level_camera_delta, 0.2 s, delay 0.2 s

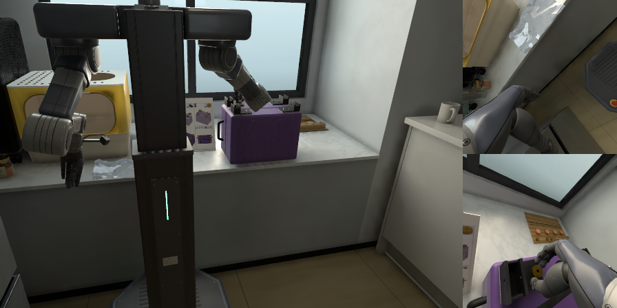R 54 427 1644, -1 100 1, 45 0 89, 28, tips 14 25 124, 24 68 125, 6 68 125, -10 41 60, -22 41 54. L -548 579 983, -13 86 -49, 28 -44 -85, 96, tips 15 12 123, 21 -106 124, 4 -106 125, -13 -107 122, -28 -104 102. Base. Camera 1392, 1 41 91, 100 -3 0

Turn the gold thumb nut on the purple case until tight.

R501501500500416501502t501499500i500501500m500500500r500499504l501499504 L500500500 B500500500
